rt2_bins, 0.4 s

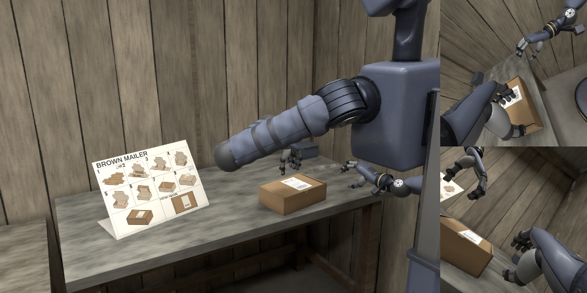R 387 -189 925, 82 6 -58, 57 4 82, 50, tips 15 14 124, 21 79 125, 4 79 126, -13 80 122, -28 82 110. L 457 51 996, 2 0 -100, -17 99 0, 61, tips 15 -9 124, 22 -85 125, 4 -85 125, -13 -85 122, -27 -87 109. Base. Camera -602 952 1522, 83 -47 -30, -50 -86 -4

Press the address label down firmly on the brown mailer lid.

0 128 126 129 128 128 128 124 128 128 128 128 128 128 128 128 128 128 128 128 128 128 128 121 150 143 126 130 128 94 128 128 128 128 128 128 128 128 128 128 128 128 128 128 128 128 128 128
